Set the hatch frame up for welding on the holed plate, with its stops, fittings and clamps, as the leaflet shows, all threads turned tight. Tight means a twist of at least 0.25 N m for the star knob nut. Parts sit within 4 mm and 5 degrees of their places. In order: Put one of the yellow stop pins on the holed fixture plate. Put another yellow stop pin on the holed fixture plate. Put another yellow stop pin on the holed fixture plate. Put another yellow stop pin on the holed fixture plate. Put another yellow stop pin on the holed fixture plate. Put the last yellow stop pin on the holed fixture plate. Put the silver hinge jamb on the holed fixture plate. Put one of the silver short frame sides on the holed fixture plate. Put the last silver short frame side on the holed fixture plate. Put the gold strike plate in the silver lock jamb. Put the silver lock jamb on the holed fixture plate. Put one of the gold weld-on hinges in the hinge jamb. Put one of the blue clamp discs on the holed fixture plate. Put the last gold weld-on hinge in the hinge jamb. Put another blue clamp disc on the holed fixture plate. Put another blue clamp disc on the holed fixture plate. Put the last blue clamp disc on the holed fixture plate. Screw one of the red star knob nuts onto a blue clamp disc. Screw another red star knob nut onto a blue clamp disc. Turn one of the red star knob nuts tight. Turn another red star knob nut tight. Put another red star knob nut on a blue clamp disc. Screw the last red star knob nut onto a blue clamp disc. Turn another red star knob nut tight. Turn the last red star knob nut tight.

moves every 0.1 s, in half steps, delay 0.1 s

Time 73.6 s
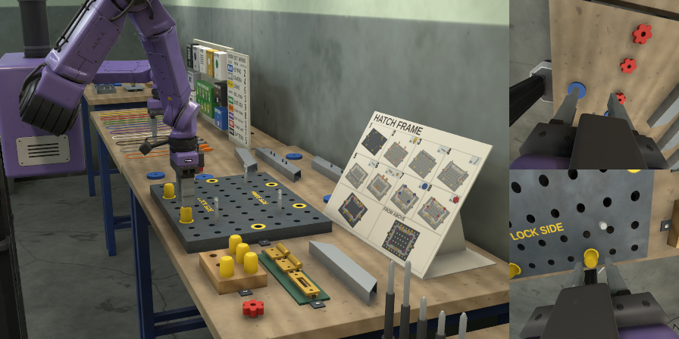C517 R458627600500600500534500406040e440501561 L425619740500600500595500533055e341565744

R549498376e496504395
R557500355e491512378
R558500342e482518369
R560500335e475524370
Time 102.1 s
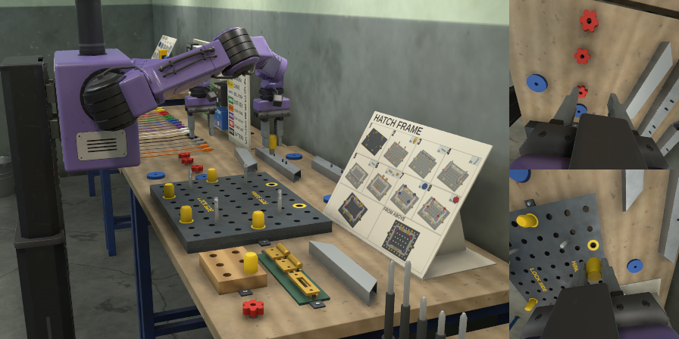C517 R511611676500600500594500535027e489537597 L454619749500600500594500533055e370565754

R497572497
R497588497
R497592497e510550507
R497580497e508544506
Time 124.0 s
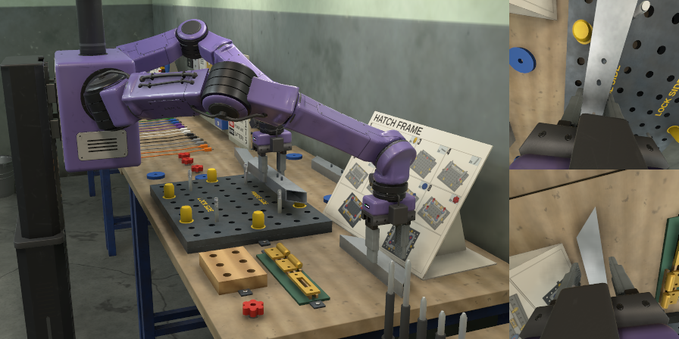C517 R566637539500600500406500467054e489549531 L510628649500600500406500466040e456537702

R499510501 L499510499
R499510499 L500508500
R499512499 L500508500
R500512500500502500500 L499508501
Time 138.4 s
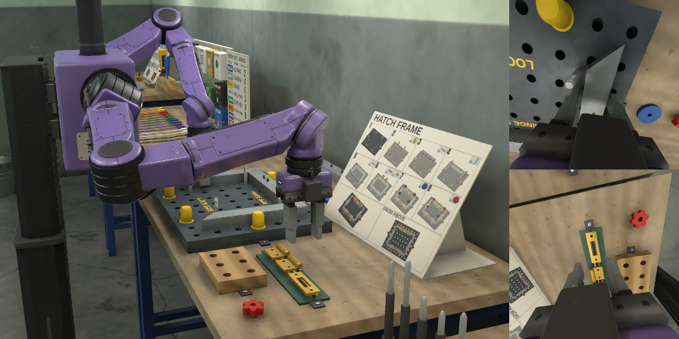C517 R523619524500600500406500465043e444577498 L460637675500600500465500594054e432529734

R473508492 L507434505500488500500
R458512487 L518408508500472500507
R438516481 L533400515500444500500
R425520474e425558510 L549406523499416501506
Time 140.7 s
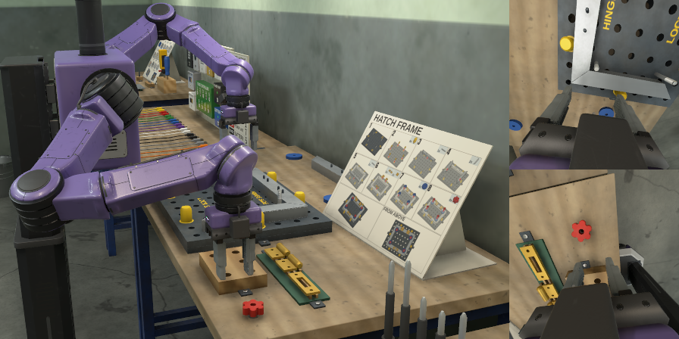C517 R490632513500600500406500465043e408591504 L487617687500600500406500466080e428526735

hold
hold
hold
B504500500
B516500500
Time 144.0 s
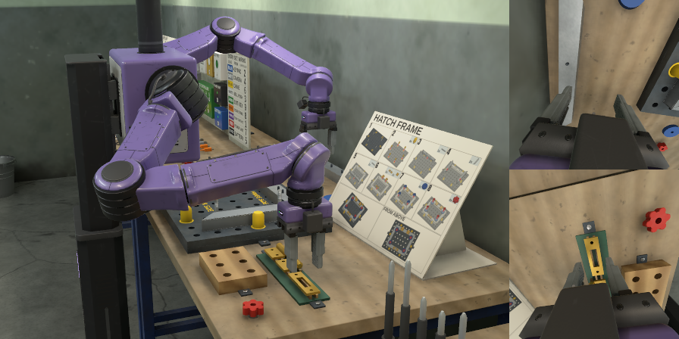C517 R524634524500600500406500465043e441590514 L551627708499600500406499466080e480541734

L543548514
L521540508
L508526503
L501514501
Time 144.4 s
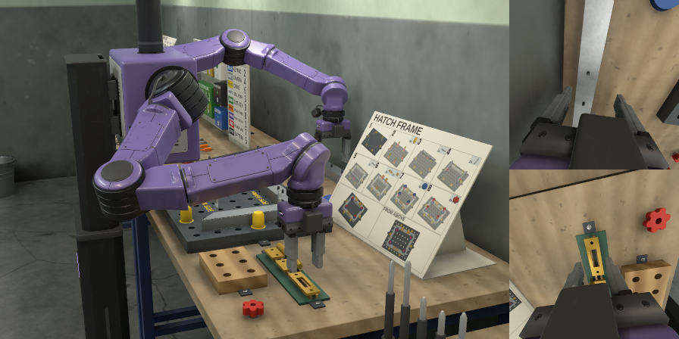C517 R524634524500600500406500465043e441590514 L558634710500600500406499466080e484547731

hold
hold
hold
R499508501500502500500 L500508500500498500500
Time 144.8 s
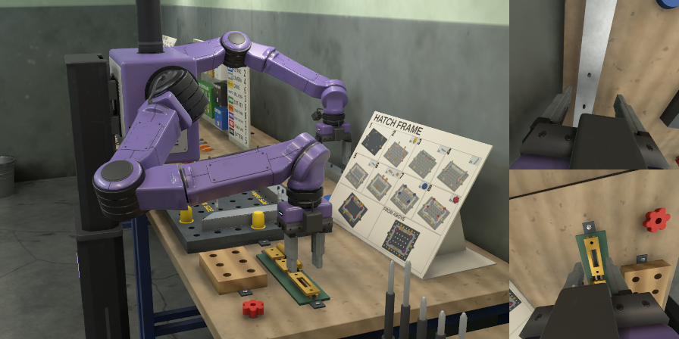C517 R524634524500600500406500465043e441590514 L558635710500600500406500466080e484547731

R499518501e497494500 L500518500
R497534503e494488497 L500534500
R497544500e495482494 L500544500
R499544501e496482493 L500546500
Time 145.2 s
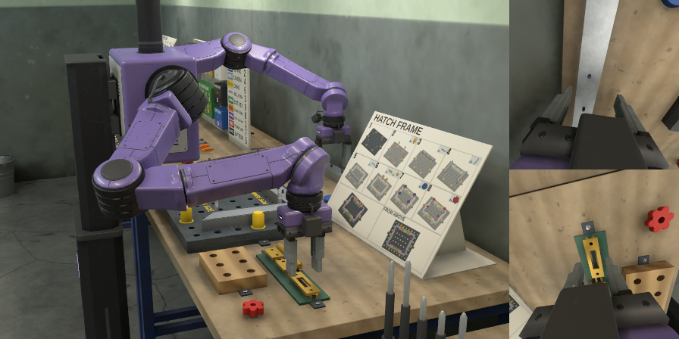C517 R523637524500600500406500466043e440589514 L558638710500600500406500466080e484548730

R497536500e497484494 L500538500
R500522500500500500500
L500512500
hold
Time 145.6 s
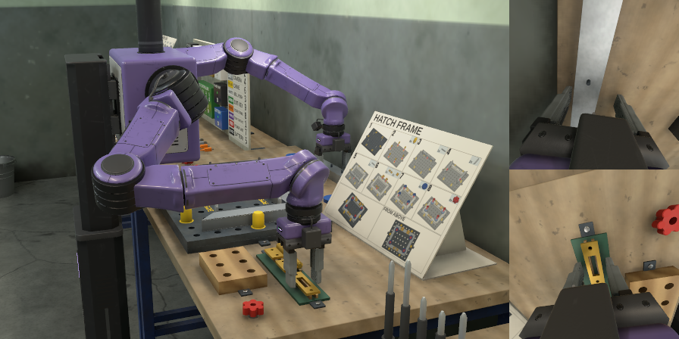C517 R523642524500600500406500466043e440587513 L558644710500600500406500466080e485552730

hold
hold
R500500500500500500475 L500500500500500500460
L499500501500500500460
L499500501500500500460
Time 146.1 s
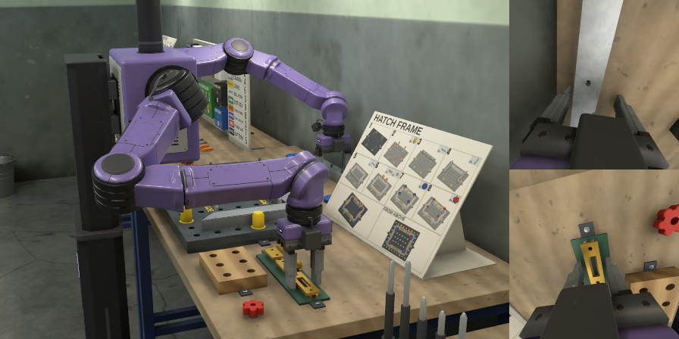C517 R523643524500600500406500466041e440586513 L558644710500600500406500466075e485552730

L497500500500500500486
hold
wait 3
R499484501 L499484499
R500466503500496500500 L496464498500502500500
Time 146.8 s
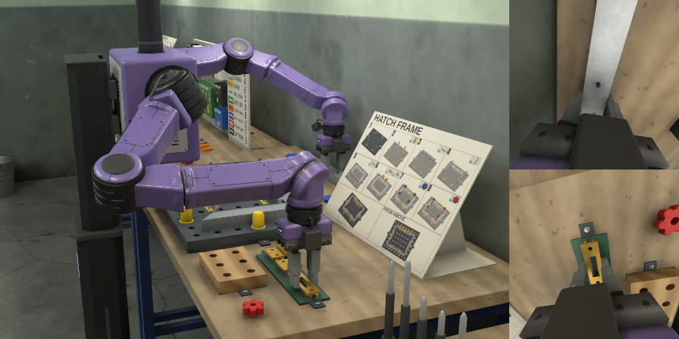C517 R523643524500600500406500466027e440586513 L558644710500600500406500466040e485552730

R503434509500482500500e507480490 L480426494500514500500
R505406514500462500500e516472485 L461390487500532500500
R510390526500432500500e529470481 L425362472500562500500
R516388537500406500500e542470480 L390356460500590500500
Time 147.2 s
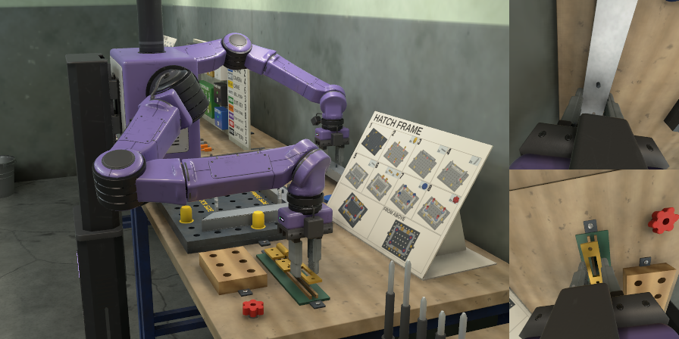C517 R524633526500600500410500456027e442583511 L555634709500600500403500474040e481543734

R521412549500382500500e550482484 L359374448500614500500
R523440555500368500500e556494489 L339402441499630501500
R525468556500360500500e554506494 L328438438499638501500
R528484556500358500500e554512496 L324466437499642501500
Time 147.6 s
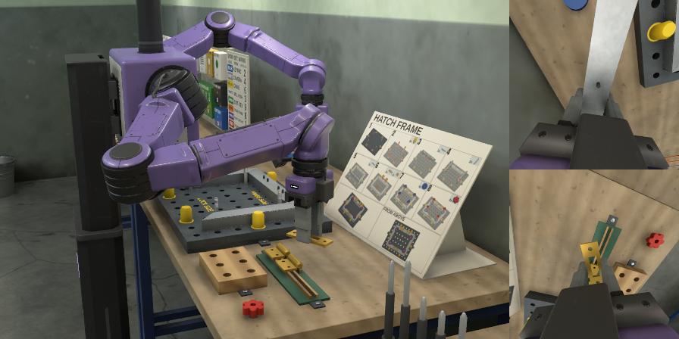C517 R527620533500600500450500413027e449581509 L535617702500600500405500532040e466528743

R528494556500358500500e555518501 L323484435500644500500
R529496558500356500500e555516501 L327492434500644500500
R527498559500356500500e557514502 L347494426501644501500
R527498559500356500500e558510504 L377496415500644503500
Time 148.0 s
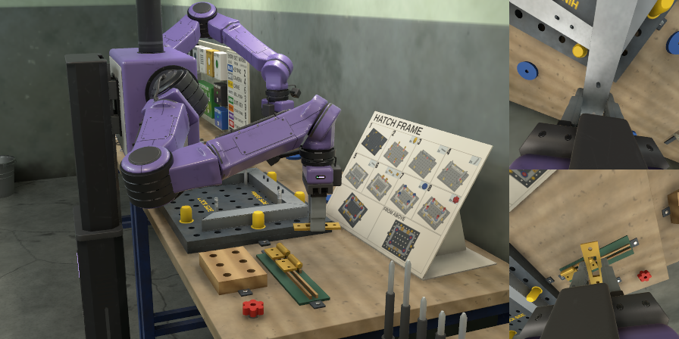C517 R532619541500600500523500403027e458583508 L509614693501600500453500588040e455524748

R528500556500356500500e559508505 L430496395500644503500
R529500555500356500500e558508506 L484496376500646503500
R530502556500356500500e558504506 L531496357500646500500
R530500556501358499500e556502508 L561496345500644500500
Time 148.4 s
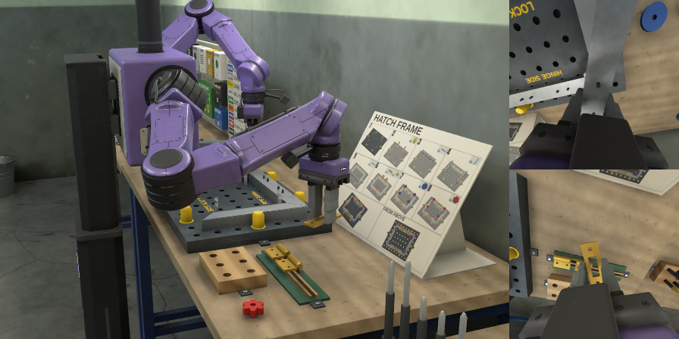C517 R536619550500600499584500445027e467584509 L499614678499600501527500596040e464522740

R526500552501366499500e552492506 L572496346497634500500
R522498548501380499500e549478503 L569496357497622500500
R516498537500406500500 L555496386496596498500
R510498529500432500500 L539496418496568498500
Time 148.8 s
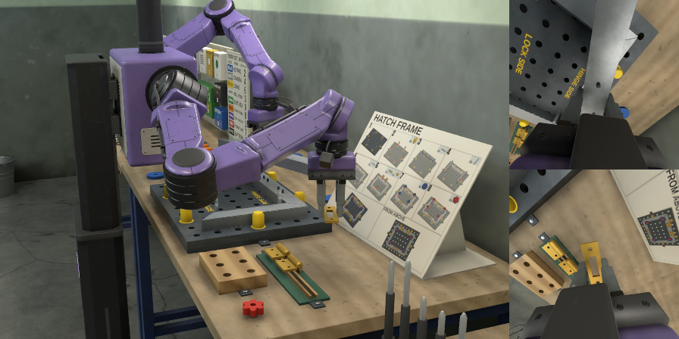C517 R540619557500600500600500504027e473583510 L508614658499600501579500562040e476523726

R505498517500460500500 L523496451496540498500
L511494476499520499500
hold
hold
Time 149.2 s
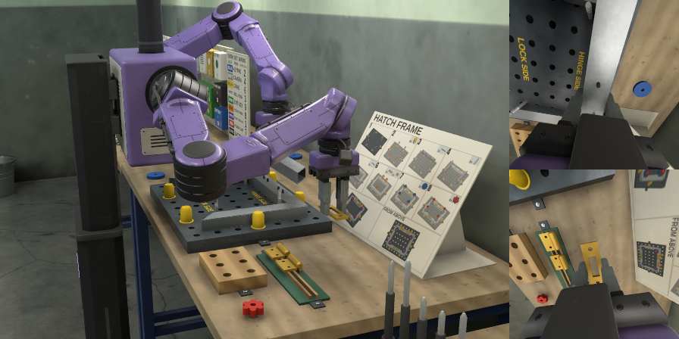C517 R541619561500600500594500533027e477580510 L513614648500600500593500536040e481525718

L499496499500500500500
hold
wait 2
B499500500
B493500500
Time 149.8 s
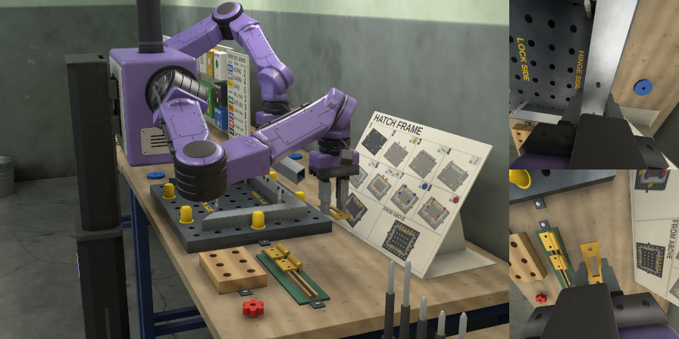C517 R541619561500600500594500534027e477580509 L513614647500600500594500535040e482525718

B481500500
B466500500
B453500500
L489490497 B443500500
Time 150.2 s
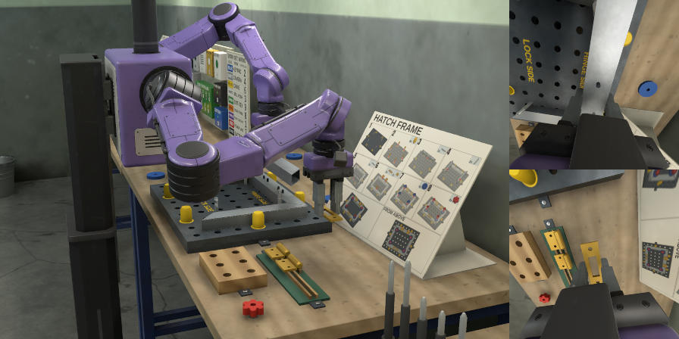C517 R533620558499600499594501534027e466580506 L505615645499600500594501535040e470525714

B437500500
B434500500
B435500500
B439500500
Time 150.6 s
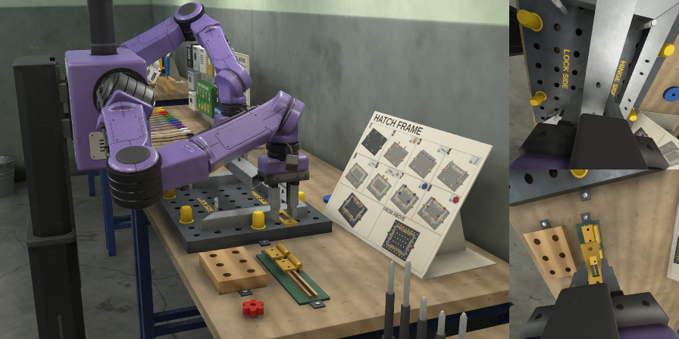C517 R511619551500600500594500534027e447580500 L483614638500600500594500535040e452525708

B446500500
B456500500
B469500500
B483500500
